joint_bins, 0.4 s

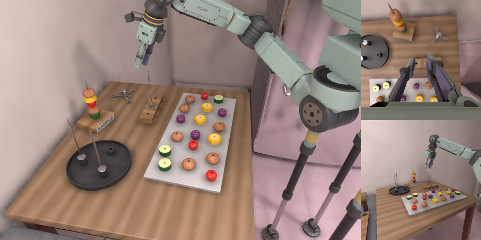R joints 80 106 -65 86 -88 97 36, 724 -329 231, 35 -17 -92, -44 -90 0, 27. Torso joints 613. Base. Camera 730 498 613, -13 -77 -62, -98 18 -2

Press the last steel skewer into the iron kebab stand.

138 126 128 133 127 129 133 57 128 128 128 128
